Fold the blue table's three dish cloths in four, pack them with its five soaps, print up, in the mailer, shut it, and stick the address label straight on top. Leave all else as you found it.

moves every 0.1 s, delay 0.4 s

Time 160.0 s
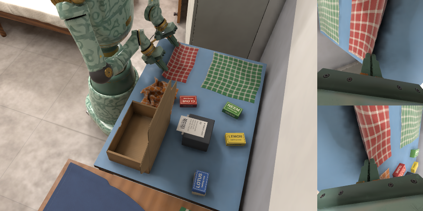C555 R508758483561576478572436474002e440706432 L523759526560577477428564527002e489704609

hold
hold
R499499500 L499499501
R498498501 L497497501
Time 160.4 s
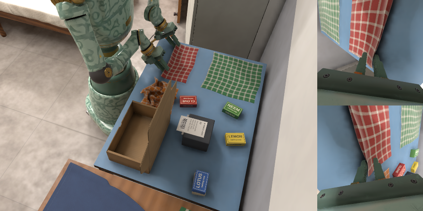C555 R508758483561576478572436474018e439706432 L523759526561576477428565527018e489704609

R495495502 L495495502
R491492503 L492492503
R489491503 L490490504500499501500
R489490503 L489490504
R490489501501500502500 L491490502500498502500
R492488496502500505500 L495490500499495505500
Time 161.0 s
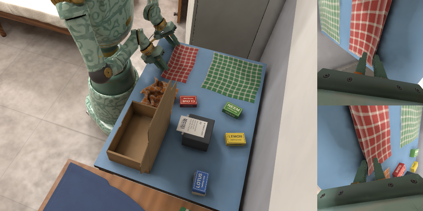C555 R507757483560577478572436474018e439707432 L522758526561576477428565527018e489704610

R493488491502500507500 L497489498498492508500
R494488487503500508500e499495488 L500489496498490510500
R495487486503501509500e500494487 L501489495498489511500
R496487485503501510500 L501489495498489512500
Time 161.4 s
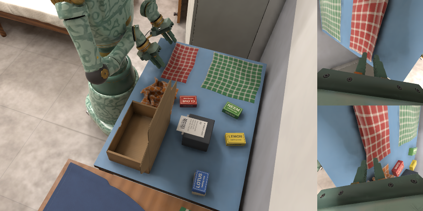C555 R502753484560577479573437473018e435707432 L518754528559577478427563525018e486704612

R495487485503500510500 L501488495497489512500
R495487485504500510500 L501488495498489511500
R496488486503500509500 L502490495498488510500
R497489488502500508500 L502492494498488510500
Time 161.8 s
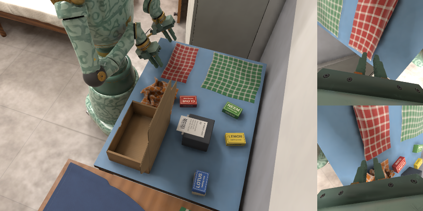C555 R499747478548586482580449470018e434705426 L518749526549586484414551510018e483708606

R498492491502501506500 L503496492498487509500
R500495492502501504500 L503499491499486507500
R502497494501500503500 L504502490499485505500
R503497495501500503500 L505503489499484504500
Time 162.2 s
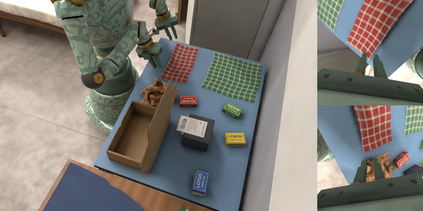C555 R497742472537592487586461469018e434703422 L518744524538592488407537495018e481711600

R503497495501500503500 L505503489499484504500
R502497495 L504503489499485505500e497502476
R502498495501500502500 L504503489499485505500
R503498496501500502500 L504503489499485504500
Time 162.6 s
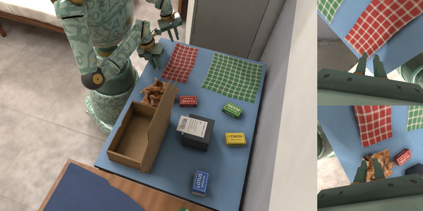C555 R497740469530595489589468468018e435701420 L520744520529595492407526474018e478714588

R503497495500500502500 L505503489499484504500
R503497495500500502500 L504503489499484505500
R502498495501500503500 L504503489499485505500
R502498495501500503500 L504504489499485504500
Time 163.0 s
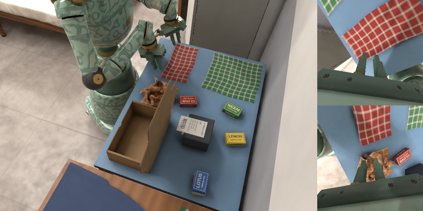C555 R498738467527596490590471467018e436699419 L522746516523597497414519453018e476715577

R503497496501500502500 L504504488499485504500
R503497496501500502500 L504503488498485505500e505496483
R502497495501501502500 L504502489498485505500e510495488
R502497495501501502500 L504503489499485504500e513494491
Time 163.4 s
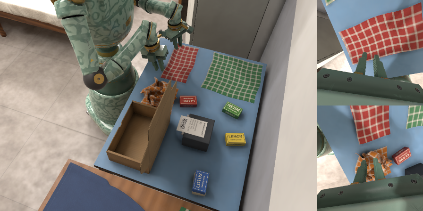C555 R499738465523597491591475467018e438698418 L524747511516599500427512433018e474714566

R503497496501500502500 L504503489499485504500e514494492
R503498496501500502500 L504503489499485505500e512494491
R502498496500500502500 L503502491499488504500e508495491
L502501493499492503500e506497495
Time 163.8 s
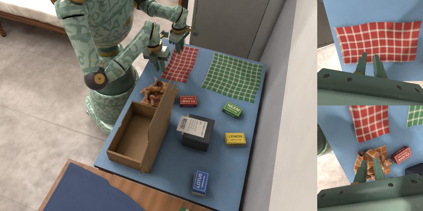C555 R501736463520598493592479466018e439697416 L525749505508600501443506418018e476713559

R500499499500500501500 L501500496499495501500e505498499
hold
hold
L500500501
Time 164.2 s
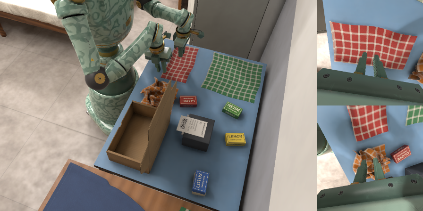C555 R502735460517598493592482466018e441695415 L527751500501600501463501407018e482710554

hold
L500501500500500500527
L500503500
L500507500
L501512500
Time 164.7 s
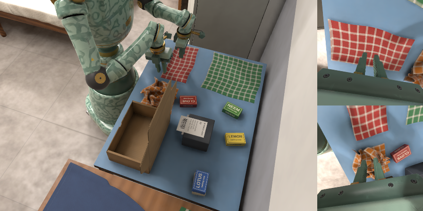C555 R502735460516598494592483466018e441695415 L527751500501600500466501406018e482709555

L501515500
L500515499499501501500
L500512500
L500508500
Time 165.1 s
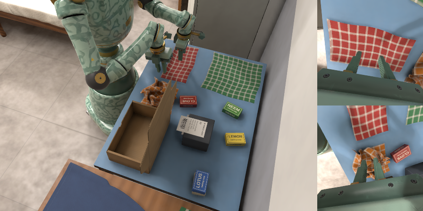C555 R502735460516598494592483466018e441695415 L528752500501600500466501406045e483710555

L500505500
hold
hold
hold
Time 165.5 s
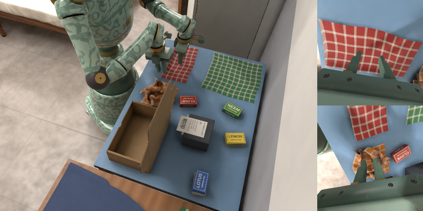C555 R502735460516598494592483466018e441695415 L528759500500600500465500406045e484709557

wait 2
L500501500
L500502500
L500503500
L499503500
L499502500
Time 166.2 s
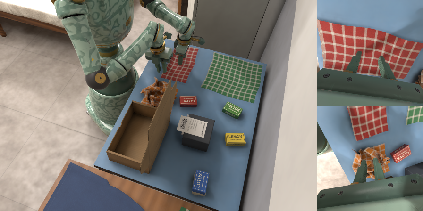C555 R502735460516598494592483466018e441695415 L528760500500600500465500406045e485709558

L500502500
L500503500
L500503500
L499503500
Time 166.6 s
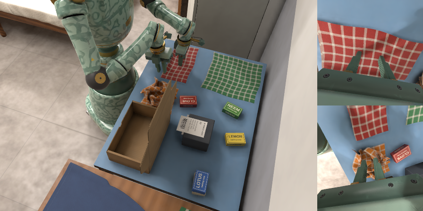C555 R502735460516598494592483466018e441695415 L528761499500600500465500406045e485709558

L499503500
hold
hold
hold
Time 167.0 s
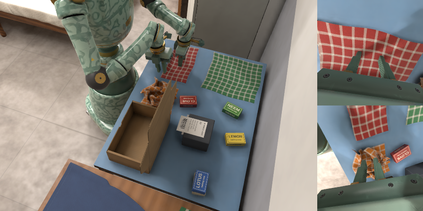C555 R502735460516598494592483466018e441695415 L528763499500600500465500406045e485709558

L499503501500500500493
hold
L500502500500500501493
hold
L499503500499500500493
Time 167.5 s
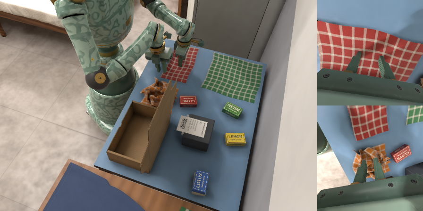C555 R502735460516598494592483466018e441695415 L528763499500600500465500406045e485709558

hold
L499502501500500500493
hold
L499502500500500501493
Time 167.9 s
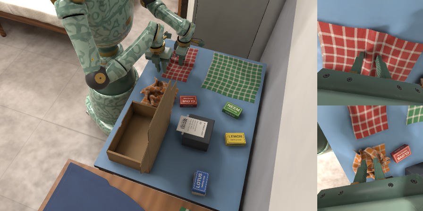C555 R502735460516598494592483466018e441695415 L528763499500600500465500406026e485709558

L499503500
L499503500500500500496
hold
L499502501500500500496
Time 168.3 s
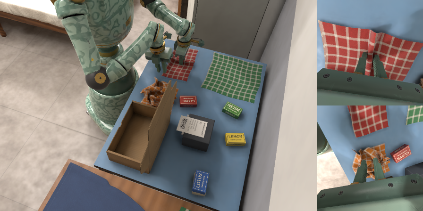C555 R502735460516598494592483466018e441695415 L528763499500600500465500406013e485709558

hold
hold
L499503501
hold
hold
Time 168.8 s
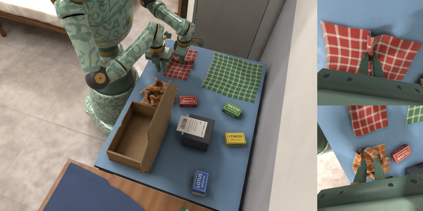C555 R502735460516598494592483466018e441695415 L528763499500600500465500406010e485709558

hold
hold
L499502500
hold
hold
L499503501
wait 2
Le506499505
L499503500e517497512
Le526493517
Le529490517
Le529488515
Le529486513
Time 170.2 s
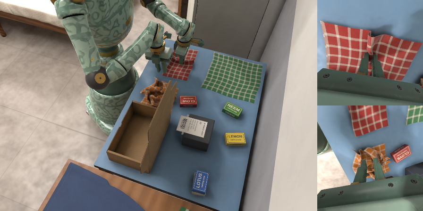C555 R502735460516598494592483466018e441695415 L528763499501600500465500406010e486709558

L498503501e529483511
Le528481508
Le527479505
L498501501500500502500e520483503
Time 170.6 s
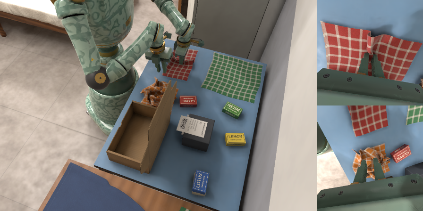C555 R502735460516598494592483466018e441695415 L528763499501600500465501406010e498705565

L498498502e511491502
L498491502
L499482501
L498477500
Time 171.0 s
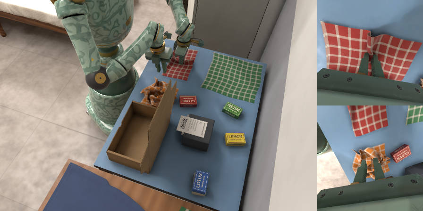C555 R502735460516598494592483466018e441695415 L528763499501600500465500406010e510697569

L498475500
L498474501
L497475501
L495476501
